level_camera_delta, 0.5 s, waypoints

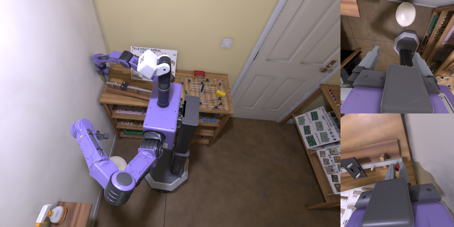R -497 1113 1090, 0 100 0, -98 0 22, 15. L -356 910 371, 0 100 0, 14 0 99, 94. Base. Camera 1233, 5 83 55, 100 -6 0

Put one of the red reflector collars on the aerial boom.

R500518500500500500485 L500500500500500500500 B500500501
